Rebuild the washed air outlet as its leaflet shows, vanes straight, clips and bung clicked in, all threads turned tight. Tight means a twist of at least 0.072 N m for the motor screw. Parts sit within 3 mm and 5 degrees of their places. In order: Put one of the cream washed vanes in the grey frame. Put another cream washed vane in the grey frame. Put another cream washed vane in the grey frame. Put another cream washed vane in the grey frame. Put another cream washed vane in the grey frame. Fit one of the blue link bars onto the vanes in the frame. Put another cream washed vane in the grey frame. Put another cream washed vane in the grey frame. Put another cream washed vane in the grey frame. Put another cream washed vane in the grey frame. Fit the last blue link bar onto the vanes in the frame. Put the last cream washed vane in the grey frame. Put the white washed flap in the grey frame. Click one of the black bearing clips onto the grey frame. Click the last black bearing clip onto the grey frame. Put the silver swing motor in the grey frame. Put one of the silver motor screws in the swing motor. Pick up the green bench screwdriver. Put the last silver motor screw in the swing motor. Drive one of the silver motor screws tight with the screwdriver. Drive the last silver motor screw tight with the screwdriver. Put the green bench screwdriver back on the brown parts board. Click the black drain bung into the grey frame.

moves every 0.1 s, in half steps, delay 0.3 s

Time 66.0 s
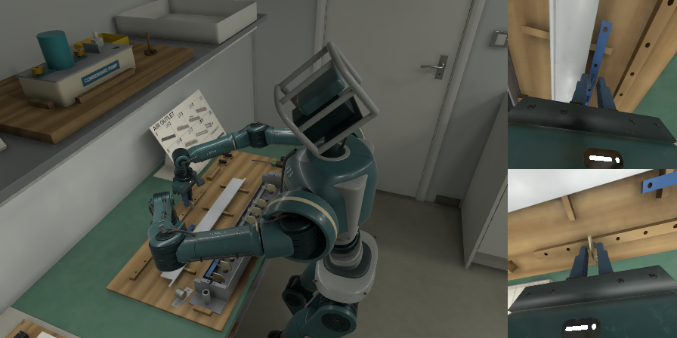C535 R427740536498600500462500408013e500675555 L422742476500600500407499537014e444668407

hold
R500486500 L502488501
R500470500 L504478501
R502450501 L514470505e498478496
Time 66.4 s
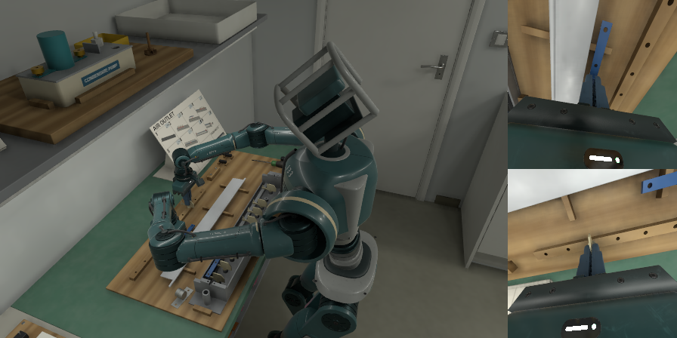C535 R427740535498600500462500408002e500675555 L422742476500600500407500537003e444668407

R507438500 L525470510
R534440504 L544474517
R567454509 L561482524
R597474513 L571488528
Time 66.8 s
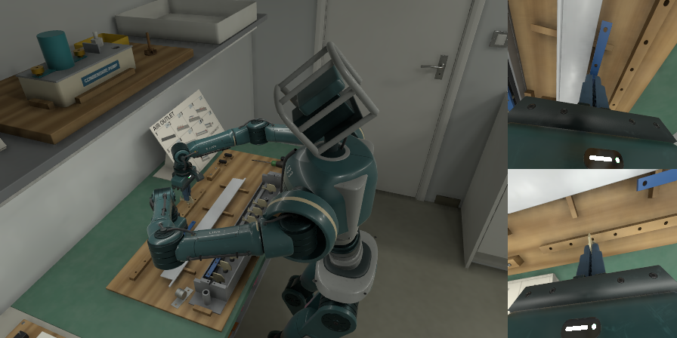C535 R427732535498600500462500408002e500672556 L424738477499600500407499537003e444665406

R613490514 L572490530
R619500516500500497500 L572490527
R620502515 L572488527e500492527
R620502515 L570488526e501490533
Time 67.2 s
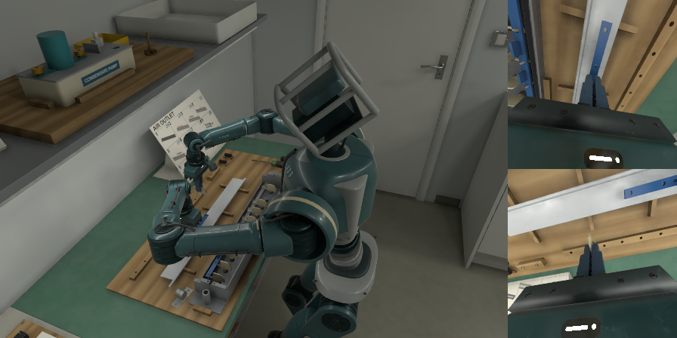C535 R446724538497600501462500408002e514668573 L439734483499600500407499537003e444663409

R620502515500500497500 L572490527
R620502515 L572490527
R621502513 L572490527501502498500
R620502515498498496500 L569490527
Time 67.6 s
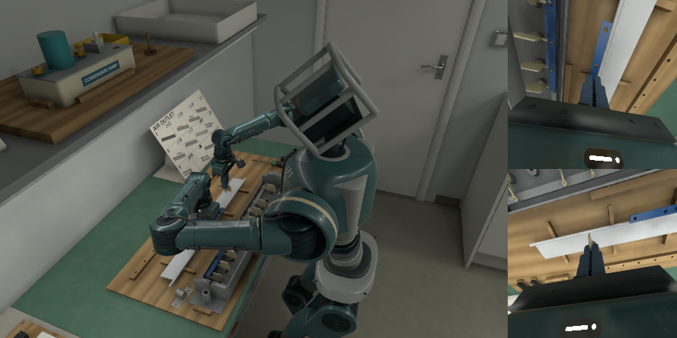C535 R468724541498600501462500408002e528668583 L452732488499600500407499537003e444662414

R616506514 L567492526
R593528510500500497500 L558492522
R563546508 L546492518
R532550503 L531496512
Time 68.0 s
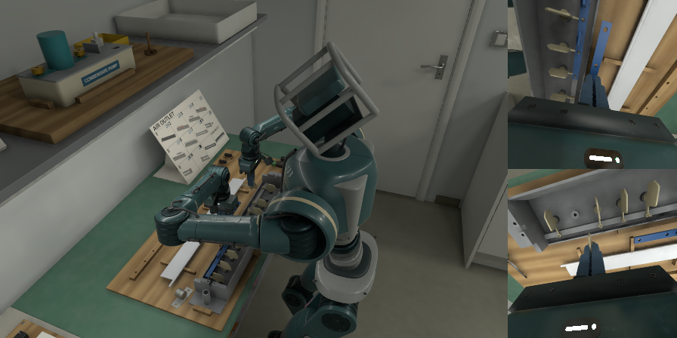C535 R494724544499600500463500407002e549667591 L467729494500600501407500537003e445662422

R510540500 L519498508
R500522500
R500508500 L502500501
hold
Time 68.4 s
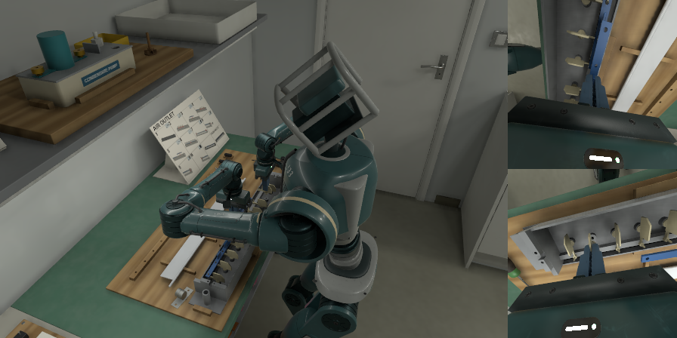C535 R505733545500600500463500407002e563667592 L476728497500600501407500537003e446662429

hold
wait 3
R497502500
R497506500
R497510500500502500500
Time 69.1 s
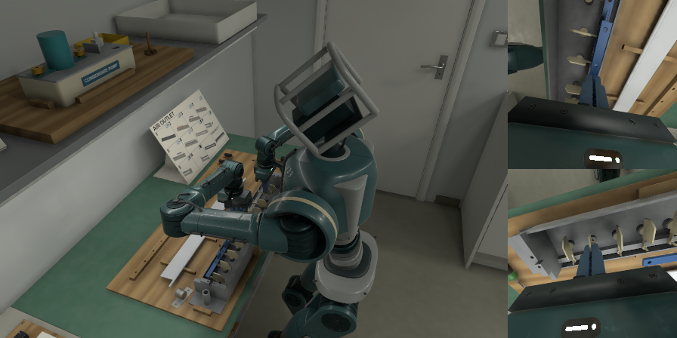C535 R505735545500600500463500407002e563668592 L477728498500600501407500537003e446662430

R500510500
R500510500
R500512500
R500512500
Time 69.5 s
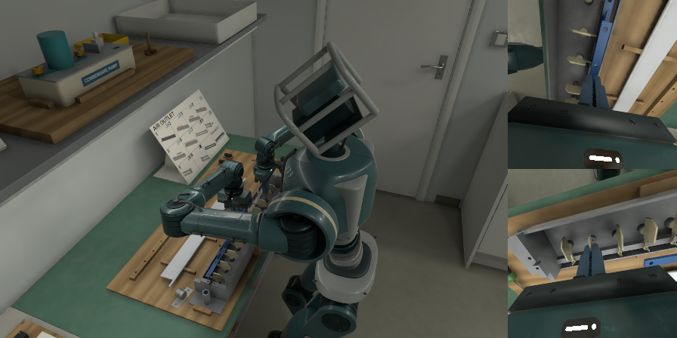C535 R505737545500600500462500408002e562669592 L477728498500600501407500537003e446662430

R500512500
R500510500
hold
R500502500500500500514
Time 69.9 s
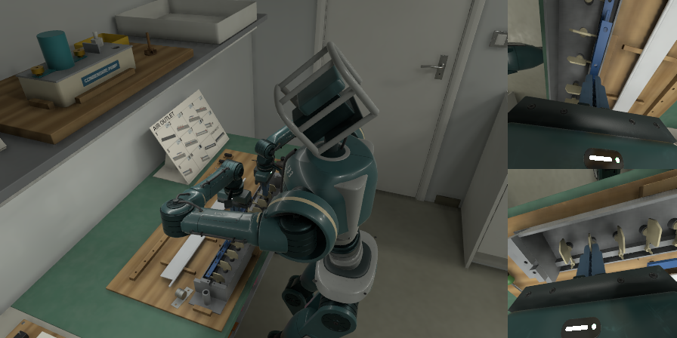C535 R505739545500600500462500408002e562670591 L477728498500600501407500537003e446662430

L500500500
hold
hold
hold
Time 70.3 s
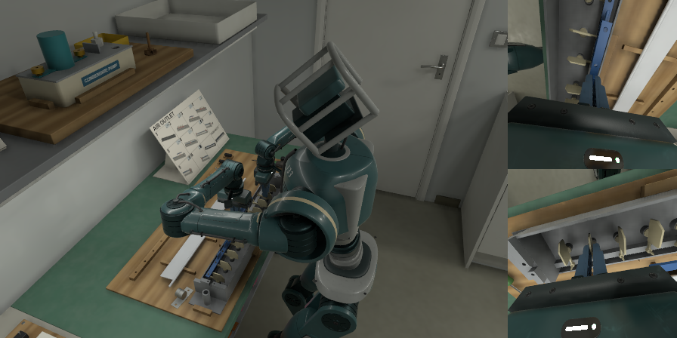C535 R505740545500600501462500408010e562670591 L477728498500600501407500537003e446662430

hold
R500484500
R499468502
R501456508
R507448517500500500510 L500500503
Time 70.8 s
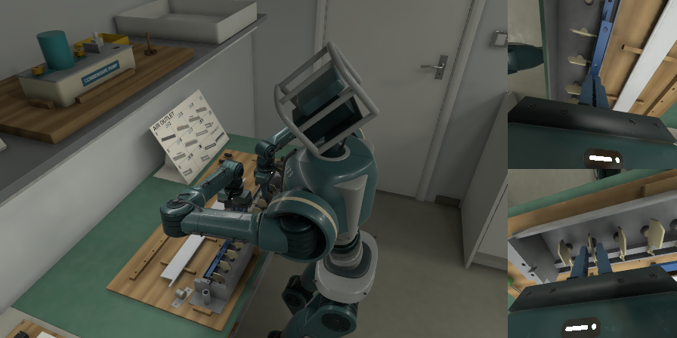C535 R505740545500600500462500408016e562670591 L477728498500600501407500537003e446662430

R515448538 L507500517
R522456558 L518500537e512496538
R529464570 L526502563
R529470573 L532502582
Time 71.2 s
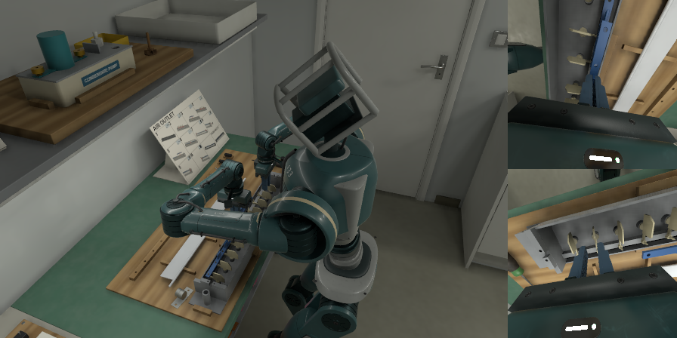C535 R506729548499600500462500408024e565667592 L477728498500600501407500537003e446662430

R530472575 L538502591500500500500
R528472574 L538502594
R525476565 L535506584
R522480552 L529512570
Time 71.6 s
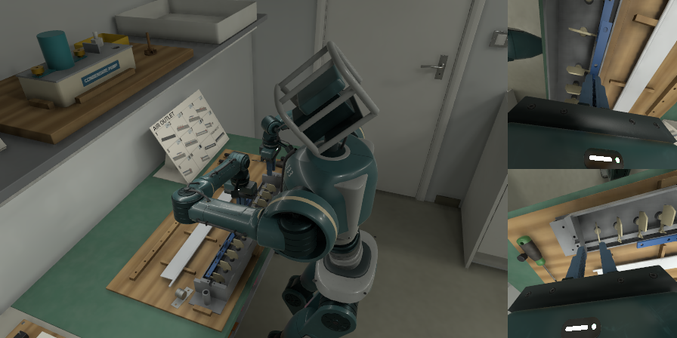C535 R512722563499600500462500408026e580660591 L483729513500600500407500537003e451663442

R515486538501500498500 L516516543
R508490523 L506520519500500500500e516502519
R505496511 L502514504e505500506
L500504500
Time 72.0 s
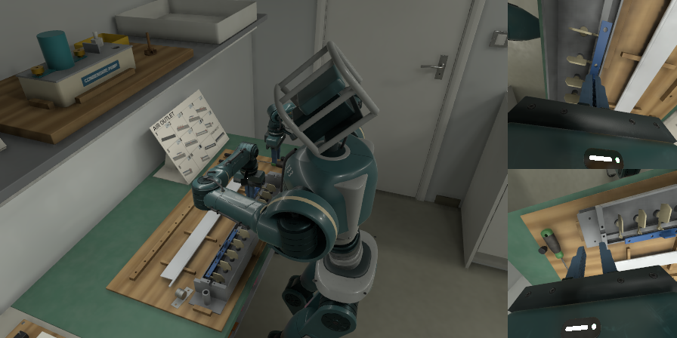C535 R517717576500600500462500408026e590656588 L490730529500600500407500537003e462665458

R500500500
hold
hold
hold
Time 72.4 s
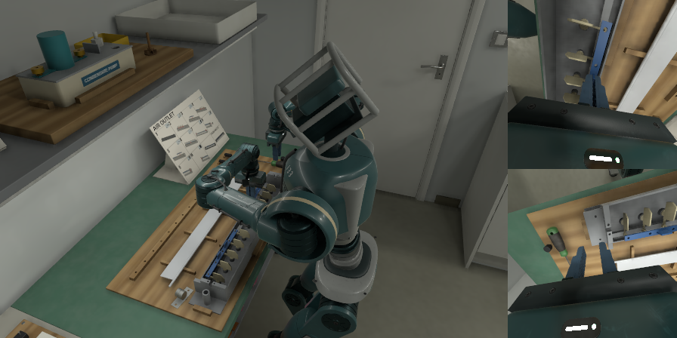C535 R518716578500600501462501408026e592656587 L490733530500600500407500537003e464666461

hold
L498502499
L497506500500498500500
L497510500
L500512500
L500512500
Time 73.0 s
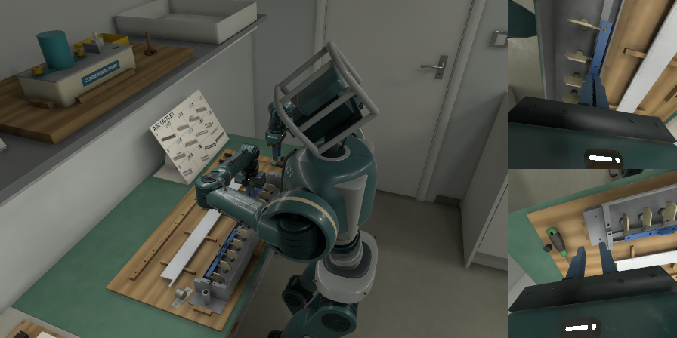C535 R518716578500600501462501408026e592656587 L490733530500600500407500537003e464666461

L500510500
L500510500
L500512500
L500512500
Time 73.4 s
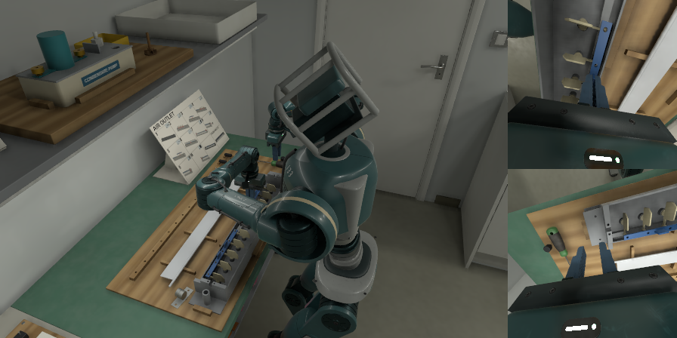C535 R518716578500600501462501408026e592656587 L490736530500600500407500537003e464667461

L500512500
L500508500
hold
L500500500500500500511
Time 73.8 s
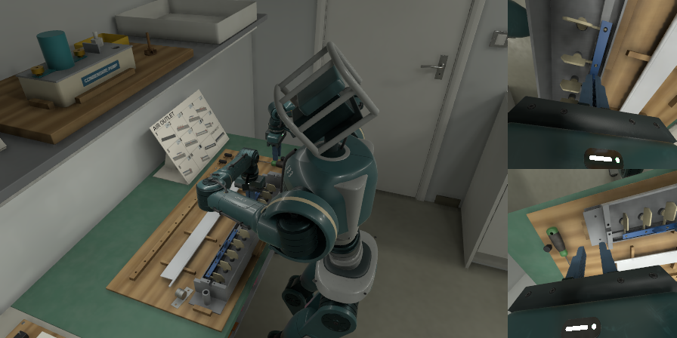C535 R518716578500600501462501408026e592656587 L490738530500600500407500537003e465669461

hold
hold
hold
hold
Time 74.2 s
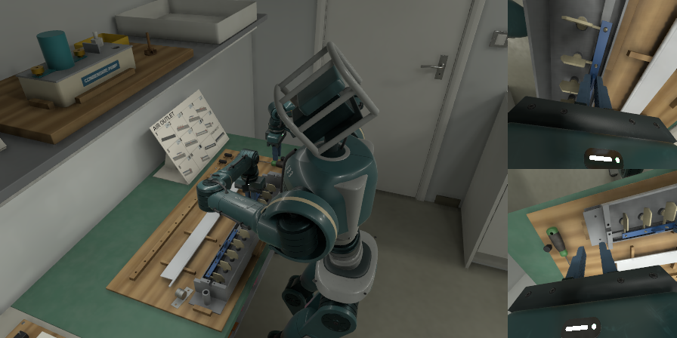C535 R518716578500600501462501408026e592656587 L490739530501600500407500537013e465669461

hold
L500484500
L500464500
L500448500
L501440498
L500450500
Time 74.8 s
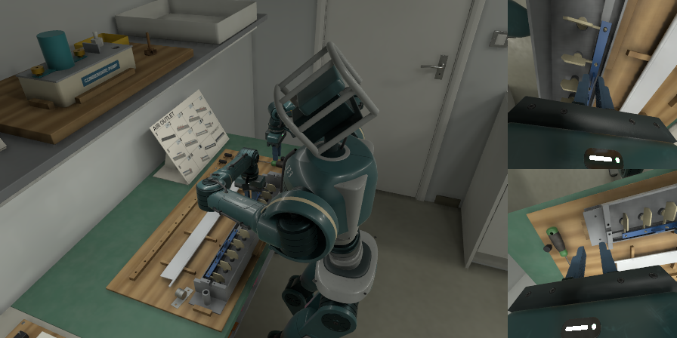C535 R518716578500600501462501408026e592656587 L490735530500600500407500537014e464668461

L500468500
L500486500
L500496500
hold
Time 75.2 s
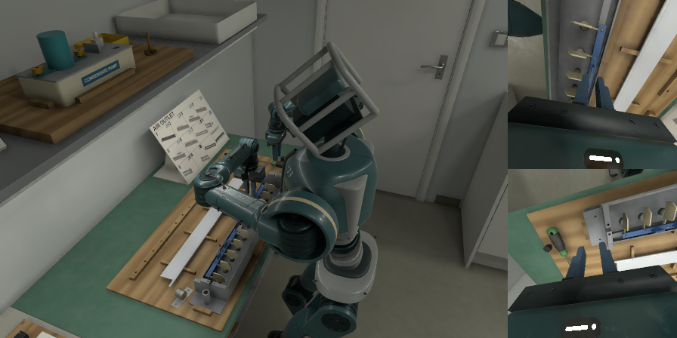C535 R518716578500600501462501408026e592656587 L490725530500600500407500537014e463663460

hold
L500500500
B500498500
B500494500
B500491500
B500489500
B500486500
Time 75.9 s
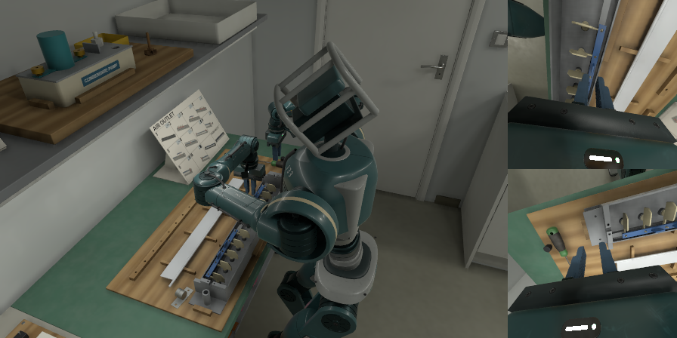C535 R518716578500600501462501408026e592656587 L490724530501600500407501537014e463663460

B500483500
B500481500
B501478500
B501476500
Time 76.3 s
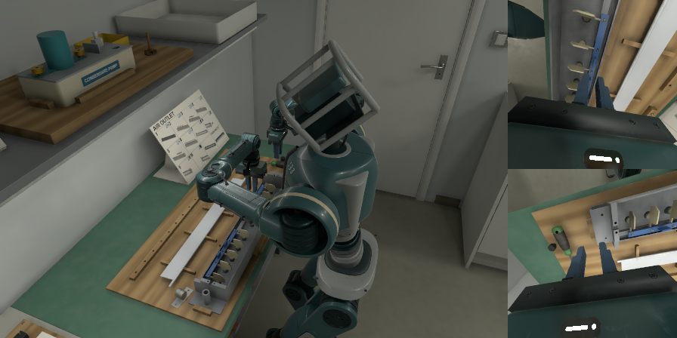C535 R520716582500600501462501408026e594656592 L492724535501600500407501537014e465663465

B500474500
B500472500
B500469500
B501468500
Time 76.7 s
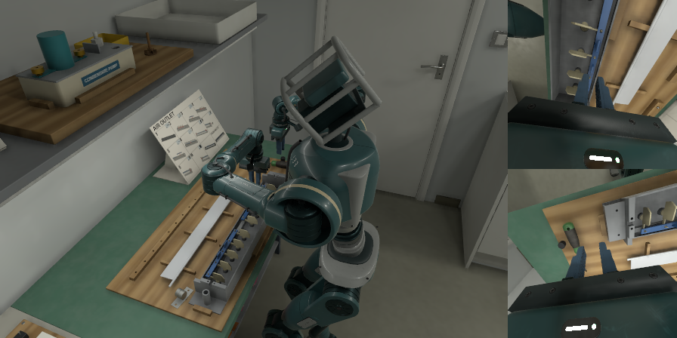C535 R523716591500600501462501408026e597656600 L495724543501600500407501537014e468663473

B501466500
B501465500
B500463500
B500462500
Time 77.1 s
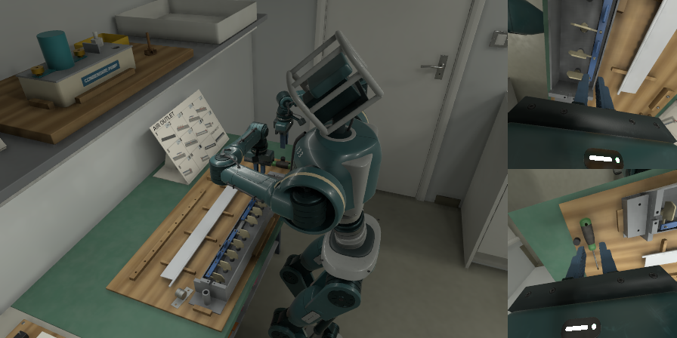C535 R528716605500600501462501408026e603656616 L500724557501600500407501537014e474663489

B500461500
B501461500
B501460500
B500460500
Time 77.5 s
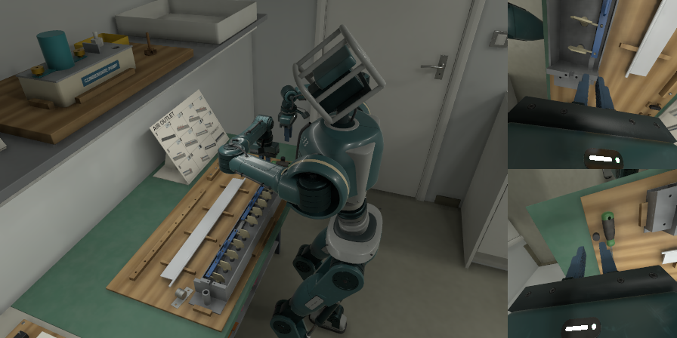C535 R534716620500600501462501408026e609656631 L506724572501600500407501537014e480663504

B500460500
B500460500
B501460500
B501461500
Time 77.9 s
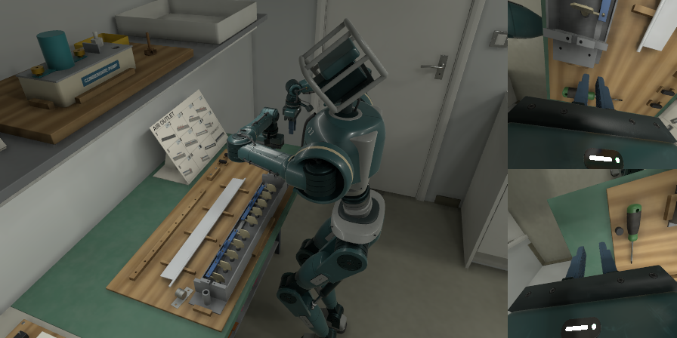C535 R540716636500600501462501408026e615656647 L512724588501600500407501537014e487663520

B501462500
B500462500
B500463500
B500465500
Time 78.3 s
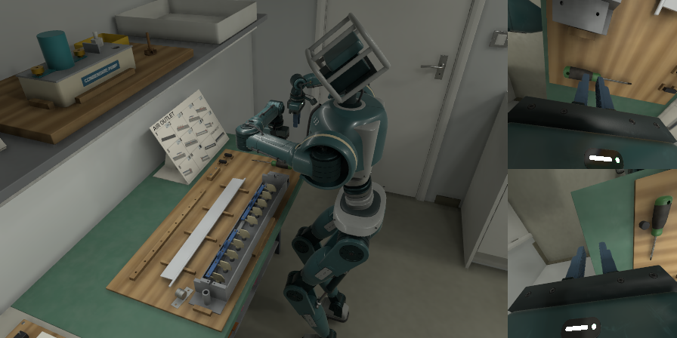C535 R546716650500600501462501408026e620656659 L518724602501600500407501537014e491663532

B501467500
B501468500
B500470500
B500472500
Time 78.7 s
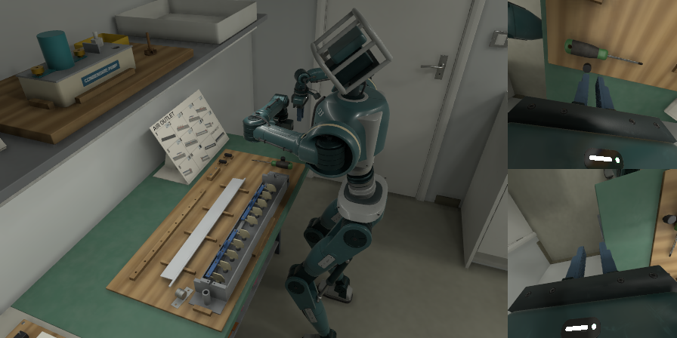C535 R552716666500600501462501408026e627656677 L524724619501600500407501537014e498663550

B500474500
B500476500
B500479500
B501482500
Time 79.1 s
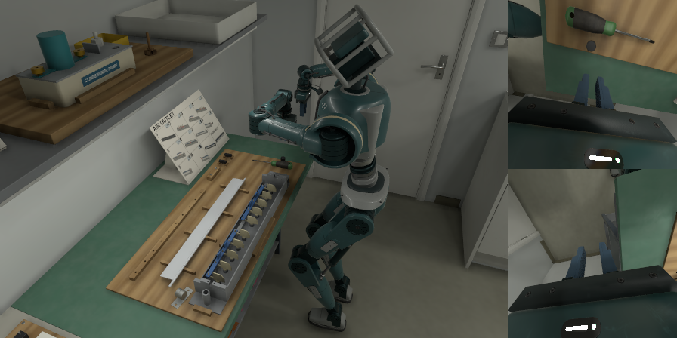C535 R556716677500600501462501408026e630656686 L528724629500600500407501537014e502663559

B501484500
B500486500
B500489500
B500492500
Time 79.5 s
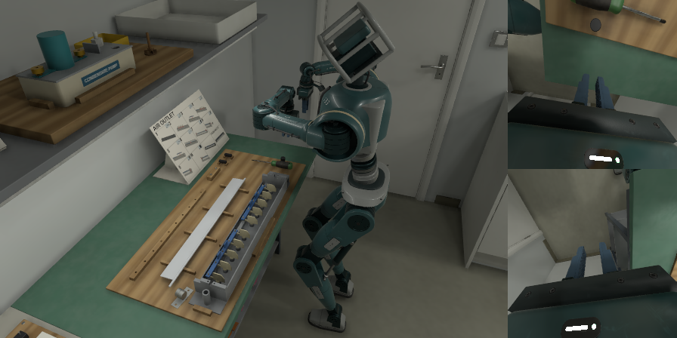C535 R560716686500600501462501408026e634656695 L532724638500600500407500537014e505663568

B500495500
hold
hold
hold
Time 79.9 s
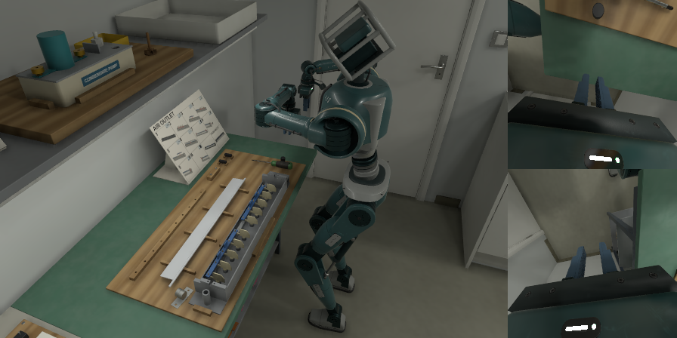C535 R561716690500600501462501408026e635656700 L533724643500600500407501537014e507663573

hold
hold
L486502478500486500540
L469506453500468500540
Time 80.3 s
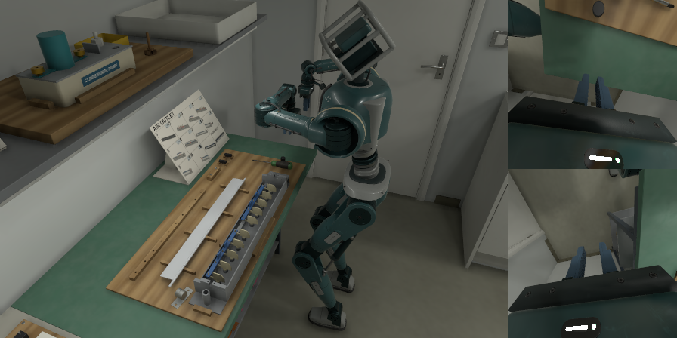C535 R561716691500600501462501408026e636656700 L534724643501600500407501537014e507663573

L451510428500450500540
L441512411500438500540
L435512399500430500540e444502396
L432512395498428499534e452498389
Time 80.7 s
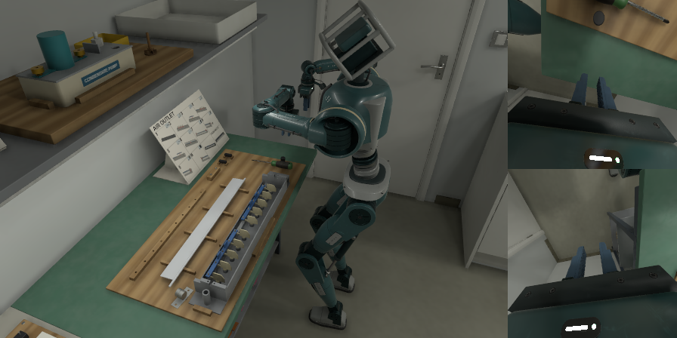C535 R561716691500600501462501408026e636656700 L530725638500600500403500526024e503663568

L431512397498428499500e464500393
L433512398498428499500e473504390
L433512398498428499500e481502386
L433512398497428500500
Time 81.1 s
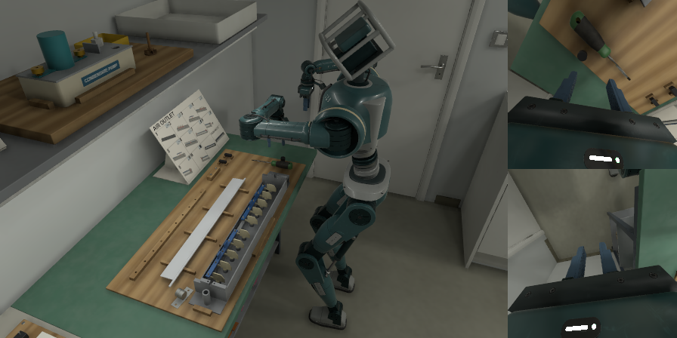C535 R561716691500600501462501408026e636656700 L517727618500600501403500477060e492664547

L433512398497430500500
L433514398500430500500
L431512397500428500500
L433512398497428500500e522496400
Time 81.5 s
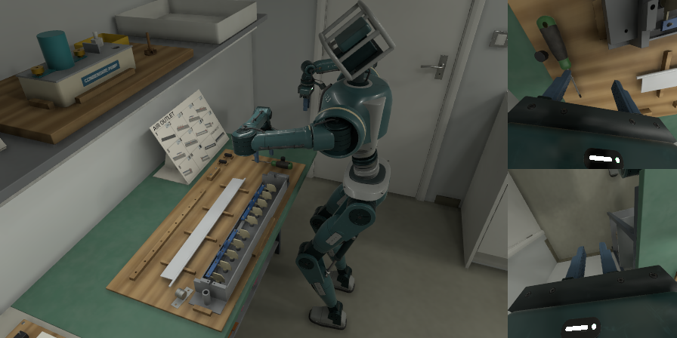C535 R561716691500600501462501408026e636656700 L502730595500600501428501430076e487664522

L433512398497430500500e527492411
L433512398500430500500
L433512398500428500500
L433514398500428500500
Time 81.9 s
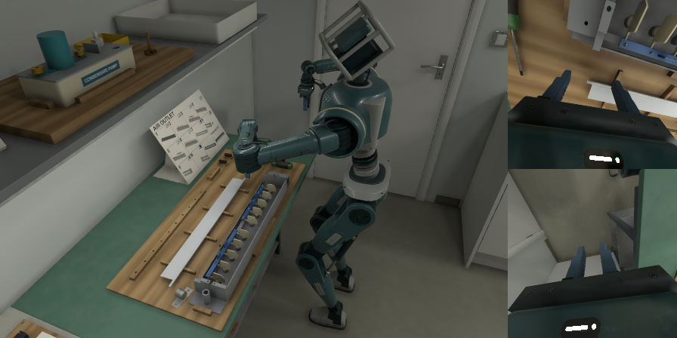C535 R561716691500600501462501408026e636656700 L488733573500600500474501403076e491665499

L430512398499430502500
L430512398499430502500
L432512399500430500500e529494459
L433514398498430499500e521490471
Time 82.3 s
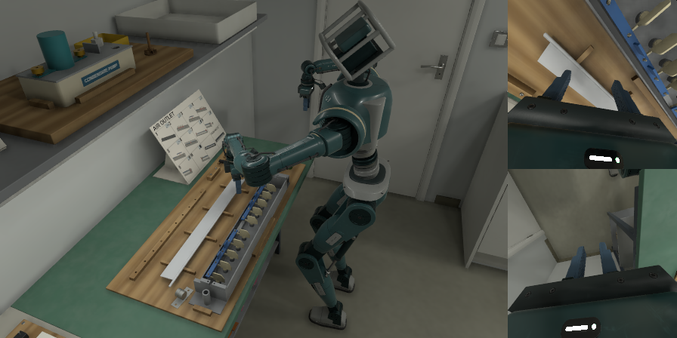C535 R561716691500600501462501408026e636656700 L472736548500600501534501406076e501665478

L435512402497432500500
L439510410499436502500
L455508433499452502500
L473506456500470500500
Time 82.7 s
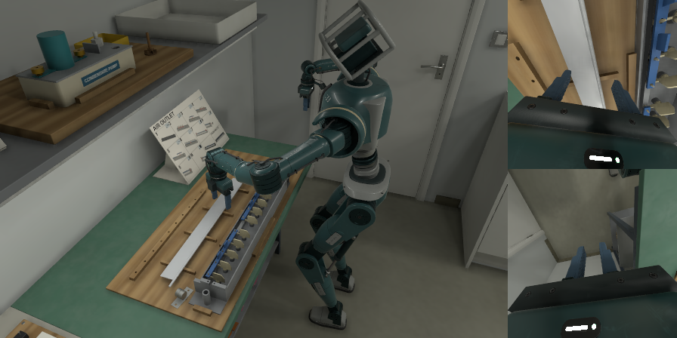C535 R561716691500600501462501408026e636656700 L459738528501600500572500431076e505663473

L487502481
L495500494499496502500
hold
hold
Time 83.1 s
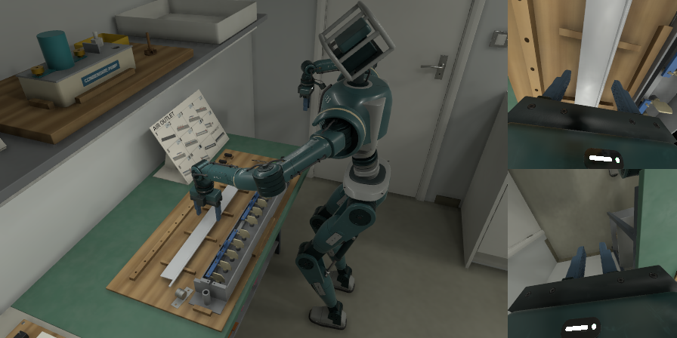C535 R561716691500600501462501408026e636656700 L449740513500600500592500461076e507664470

hold
L502510501
L503520500499500502500
L501524498
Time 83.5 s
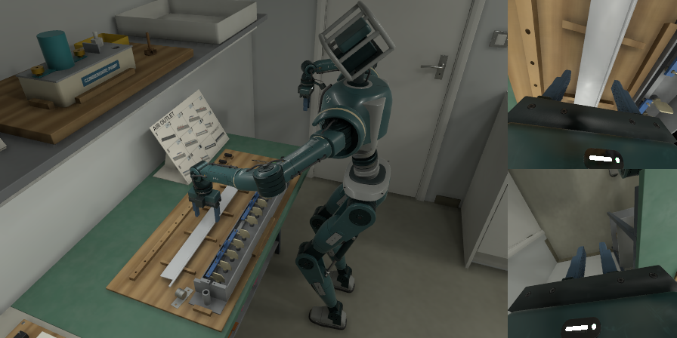C535 R561716691500600501462501408026e636656700 L448740512500600500593500463076e507664470

L500520500
L500516500
L500512500
hold
